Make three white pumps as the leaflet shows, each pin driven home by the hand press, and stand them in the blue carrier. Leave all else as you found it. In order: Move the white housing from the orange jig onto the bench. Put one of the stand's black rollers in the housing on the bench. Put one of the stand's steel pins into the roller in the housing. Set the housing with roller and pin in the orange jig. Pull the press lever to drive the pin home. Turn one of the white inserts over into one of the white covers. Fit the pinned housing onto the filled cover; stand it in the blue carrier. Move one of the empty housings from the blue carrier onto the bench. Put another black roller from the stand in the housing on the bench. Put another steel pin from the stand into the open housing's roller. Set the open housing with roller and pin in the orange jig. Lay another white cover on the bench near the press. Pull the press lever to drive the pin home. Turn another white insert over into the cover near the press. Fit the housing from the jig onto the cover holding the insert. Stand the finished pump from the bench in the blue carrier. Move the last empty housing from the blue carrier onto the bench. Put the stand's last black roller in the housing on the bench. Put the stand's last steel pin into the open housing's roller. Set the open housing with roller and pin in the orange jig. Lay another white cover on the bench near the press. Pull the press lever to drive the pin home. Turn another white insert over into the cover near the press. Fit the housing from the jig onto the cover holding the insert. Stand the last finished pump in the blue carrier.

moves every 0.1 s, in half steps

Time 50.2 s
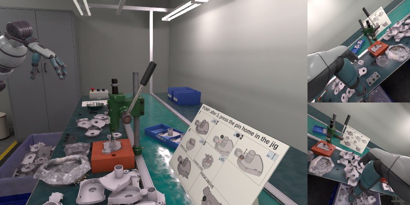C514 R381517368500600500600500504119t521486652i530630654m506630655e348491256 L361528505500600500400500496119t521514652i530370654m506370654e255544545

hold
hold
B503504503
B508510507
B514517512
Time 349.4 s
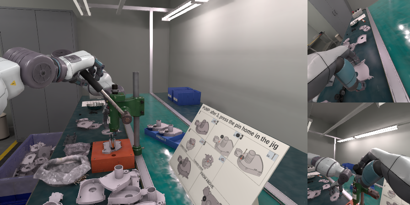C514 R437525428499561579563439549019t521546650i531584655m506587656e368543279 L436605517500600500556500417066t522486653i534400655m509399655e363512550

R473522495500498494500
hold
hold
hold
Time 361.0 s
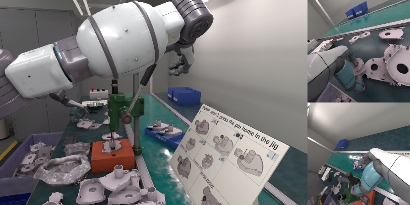C514 R503510429436542564577536553084t521506653i530610654m506610654e415517354 L363618593510599492443499418020t524471634i525414636m508446593e230544591

Lt501495497i501507496m500500497
Lt501490495i502512494m501501496
Lt501487495i502513494m501500496
Lt502486495i503515494m500500496
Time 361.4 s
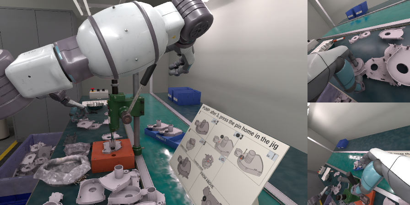C514 R504510430436542564577536553084t521506653i530610654m506610654e415517354 L363618593509599492443499418020t524471634i525414635m509446589e230544591

Lm500500496
L500492500m500500496
L499476501t501487496i502514495m500500496
L501458499496500501500t501492497i501510497m500500496
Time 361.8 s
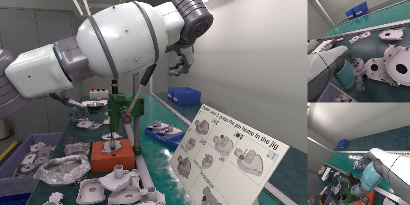C514 R504510430436542564577536553084t521506653i530610654m506610654e415517354 L363616593509599492443498418021t524471634i526414636m509446584e229544591

L507446490491496503500t501494498i501508498m500500496
R496486504497502500500 L519436477481494507500m500500497
R491464511496506498500 L531428463471490510500t500493497i501508497m500499498
R479442525492512497500 L538424453466488513500m500498498
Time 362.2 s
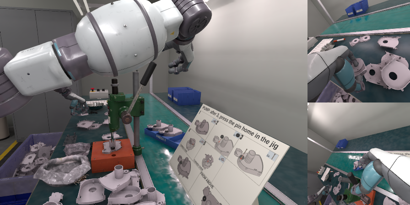C514 R503507430437543565578537551084t521506653i530610654m506610654e414516353 L366604588506598480447487416021t524471634i526415636m509446580e233542593

R465434541489518494500 L540426446464486514500t500491497i501510496
R453436555487522493500e479468446 L541430445464486514500t501490496i502511495
R447450563489522491500 L543434443464488514500t501488496i502512495e576468516
R444464569492522491500 L543438443464488514500t501487495i502514494e576464514
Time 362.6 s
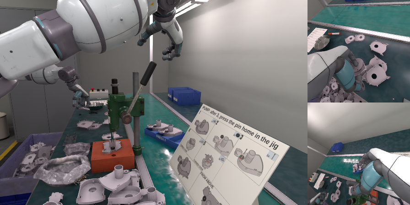C514 R496496439447550568584537539084t521506653i530610654m506610654e411510344 L373592578501592460456465418021t524471634i525414636m509444579e248537596

R440470573493520490500 L546438443464488514500t502486495i503515494
R436484572495520491500 L543446443464488514500
R434486570497518494500 L543446443464488514500
R431490570500518494500 L541446442464486514500
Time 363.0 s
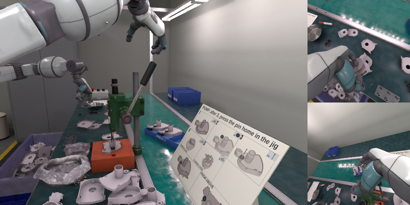C514 R483491455461557573592532523084t521506653i530610654m506610654e407506337 L382578564497577437468439427021t524471634i526415636m509444579e262530598

R429494567503516494500 L541446442464486514500t501487495i501514494
R424498563504514493500 L541448439464486514500t502485494i502515493e561470498
R422502557507512496500 L541448439463488513500t501485495
R421506553510510496500 L541448439463488513500
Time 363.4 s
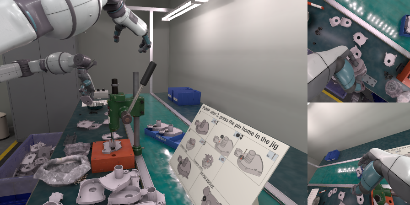C514 R471490467471557577595528515084t521506653i530610654m506610654e405504333 L389568553496562421480422440021t524471634i525415636m509444579e274525598

R419510548511508498500e489498477 L541452439463488513500
R417516546514508498500e489498477 L542454436464486514500
R413520538516506499500e489504474 L540452435466486513500
R413530530518504499500e491516470 L539452433466486513500
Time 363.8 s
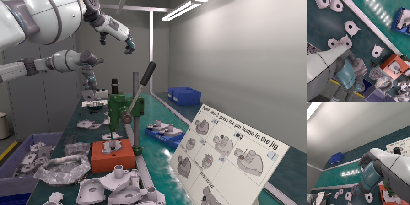C514 R452493478478550584596525511084t521506653i530610654m506610654e403504329 L399555538500538407495407462021t524471634i526415636m509444579e284522597

R416538519520504501500e490524463 L540452432463488513500
R419552510521502502500e489530459 L542454431463488513500
R426564501520502503500e490542457 L542454428463486513500
R437574494520500503500e491552462 L540452426463486513500
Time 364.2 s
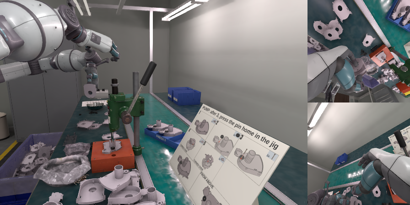C514 R438500481480539590597523512084t521506653i530610654m506610654e401509321 L406546525505517402505402483021t524471634i526415636m509444579e293521595

R447582490517500503500e491560459 L541454423463486513500
R459588489516500502500e493566463 L542454422464486512500e538500491
R468594489514500503500e494572470 L542454416464486512500
R473584495511498503500e496568479 L536456419467488512500e538522491
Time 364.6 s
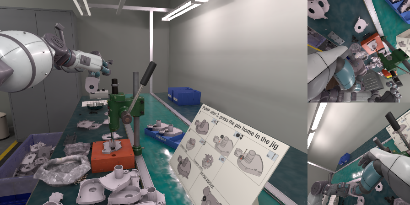C514 R427518480480527594596523514084t521506653i530610654m506610654e400522314 L416534508515491402515402512021t524471634i526415636m509444579e301521593

R477574505508498503500e502558493 L531468427471490510500e537540498
R484546512507498502500e504538502 L520474451481492507500e523536498
R490528510 L509490478491496503500
hold
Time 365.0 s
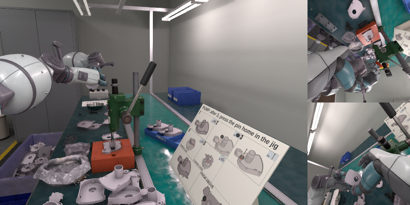C514 R424529481479522595596524516084t521506653i530610654m506610654e400531313 L420528497521479404520405525021t524471634i526415636m509444579e307527592

L499500501499500499500
hold
hold
hold
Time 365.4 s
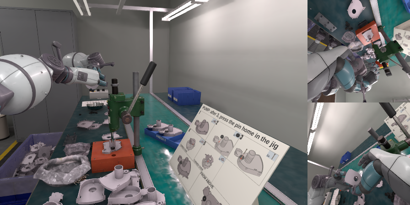C514 R423529481479522595596524516084t521506653i530610654m506610654e400531313 L420528497521478405519405526021t524471634i526415636m509444579e306527592

hold
hold
R501510524
R501518545500500497500 Lt503485494i502515494
R500522552
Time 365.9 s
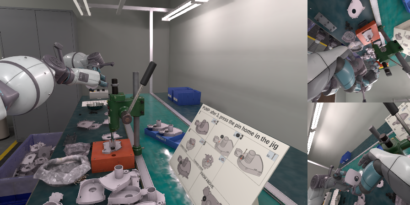C514 R423531485479522595596523516084t521506653i530610654m506610654e403532317 L420528497521478405519405526021t524471634i526415636m509444579e306527592

R496514542e521512540
R493508534e517506533 Lt501489496i501511496
R492506527e515504530 L497498497t501493497i501507497
R495506518
